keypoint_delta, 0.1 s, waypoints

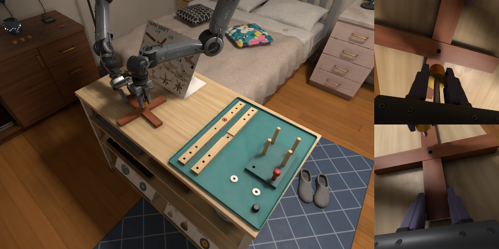R -301 805 933, 50 67 -55, -74 0 -67, 39. L -206 750 832, 1 100 -1, 68 0 73, 29. Base. Camera 825, 0 74 68, 100 0 0

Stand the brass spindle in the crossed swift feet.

R501500499491500494506500508 L489502509477500479519500521 B500500500
